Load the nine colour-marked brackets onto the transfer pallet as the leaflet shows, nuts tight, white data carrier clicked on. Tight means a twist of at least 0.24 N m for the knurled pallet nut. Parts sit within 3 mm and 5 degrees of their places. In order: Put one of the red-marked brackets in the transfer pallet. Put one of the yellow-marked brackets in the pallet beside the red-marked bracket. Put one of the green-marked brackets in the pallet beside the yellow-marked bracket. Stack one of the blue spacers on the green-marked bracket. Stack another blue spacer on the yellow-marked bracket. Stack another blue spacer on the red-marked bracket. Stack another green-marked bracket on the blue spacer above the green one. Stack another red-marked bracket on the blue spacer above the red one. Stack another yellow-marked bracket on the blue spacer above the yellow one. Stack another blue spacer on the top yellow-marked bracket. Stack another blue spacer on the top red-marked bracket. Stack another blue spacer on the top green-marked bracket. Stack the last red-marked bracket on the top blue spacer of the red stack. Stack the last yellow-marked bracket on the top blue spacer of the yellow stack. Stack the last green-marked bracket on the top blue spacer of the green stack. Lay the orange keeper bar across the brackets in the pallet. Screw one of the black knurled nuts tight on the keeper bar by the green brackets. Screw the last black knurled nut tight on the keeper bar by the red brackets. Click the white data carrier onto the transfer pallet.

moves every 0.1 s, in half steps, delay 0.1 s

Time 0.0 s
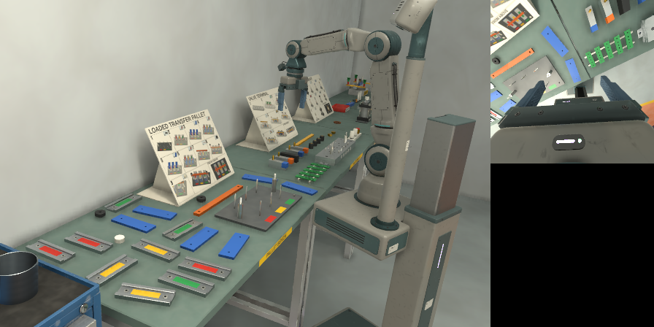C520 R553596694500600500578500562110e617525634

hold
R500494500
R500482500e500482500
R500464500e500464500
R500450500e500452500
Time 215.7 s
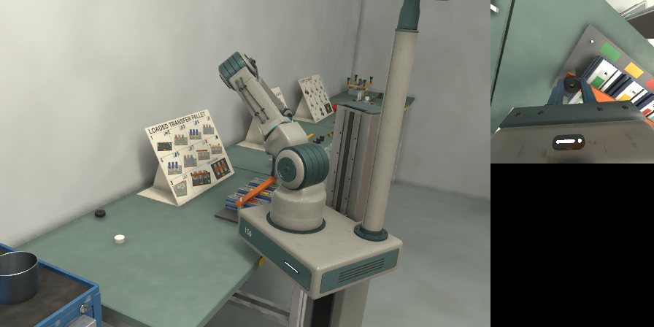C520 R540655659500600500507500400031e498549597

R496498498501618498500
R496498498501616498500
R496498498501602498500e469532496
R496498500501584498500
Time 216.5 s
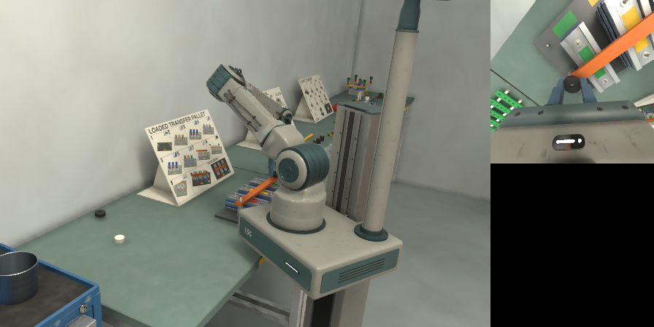C520 R539655659500600499411500455031e489559597

R500500500500500500500
hold
hold
hold
hold
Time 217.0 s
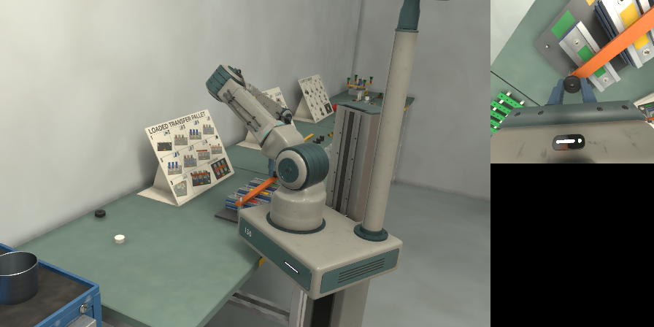C520 R539655659500600500410500456031e489559597

R498500499500504500500
R498500499500510500500
R498500499500516500500
R498500499500518500500
R500500500500514500500
R500500500500510500500
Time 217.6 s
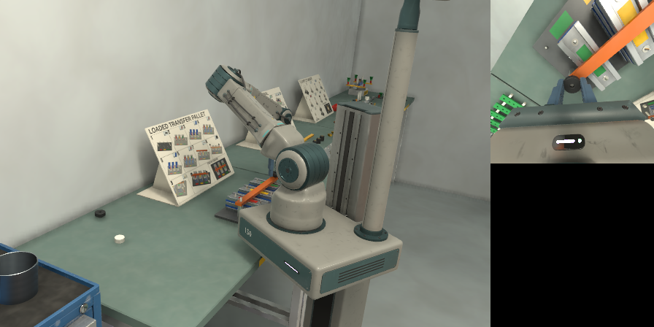C520 R539655659500600499408500460031e488559597

hold
hold
R500500500500506500512
hold
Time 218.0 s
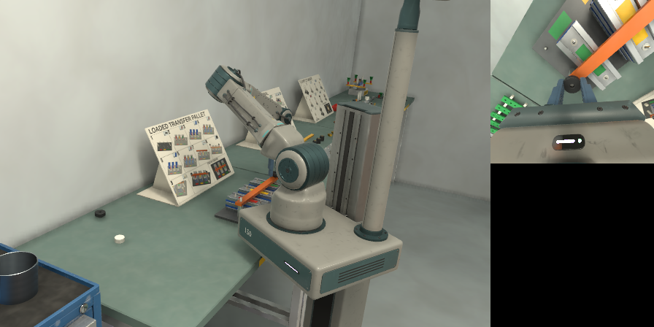C520 R539655659500600499407500462031e488559597

hold
hold
R499486497
R497464497
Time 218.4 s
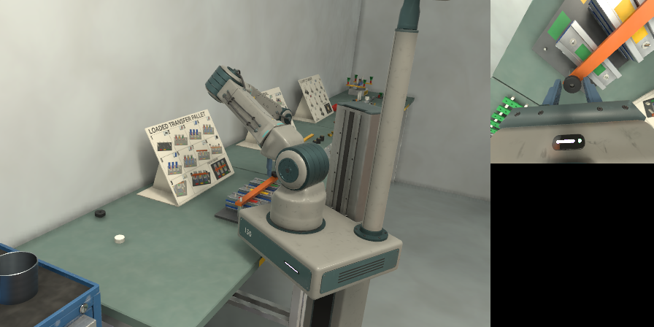C520 R539655659500600499407500464043e488559597

R484446487500496500500
R462440471500486500500
R436452451500476500522
R418474437500466500500e457462417
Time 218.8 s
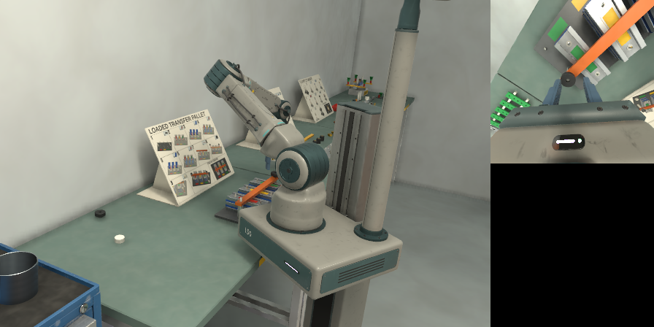C520 R534644655500600500409500459043e485550588

R410496430500460500527e454472413
R406510428501458498500
R407514426501460498500
R407516426500460500500
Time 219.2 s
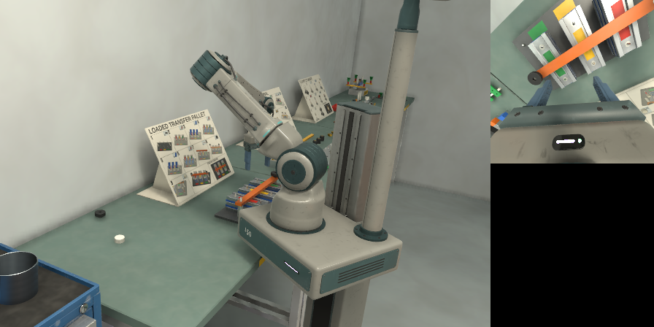C520 R518643643501600501421501438081e478546574

R406514428500460500500
R404516429500458500500
R403516431500458500500
R402516435500460500500e482498425
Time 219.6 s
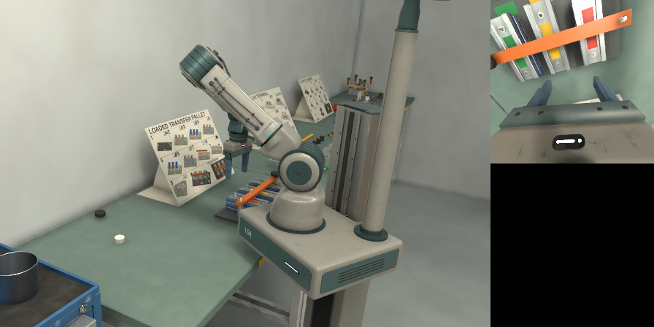C520 R499646629501600501442502419081e473542557

R400516439500460500500
R397516441500460500500
R396514443500458500500
R397514446500458500500
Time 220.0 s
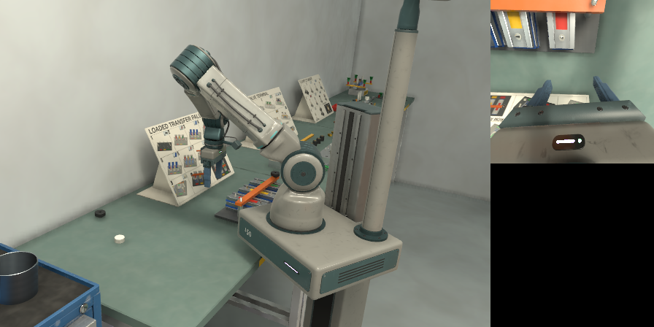C520 R478650616501600502467502405081e469541542

R393516449500458500500
R392516453502460501500
R390516456502460501500e482524460
R390516456500460500500e480528466
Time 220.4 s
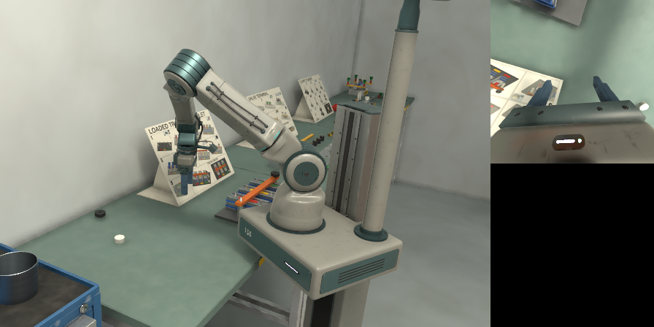C520 R457653606501600503496503400081e467544532

R389516460500460500500e480532476
R387516464499458502500e481532483
R387516465501458503500
R385514465501458503500
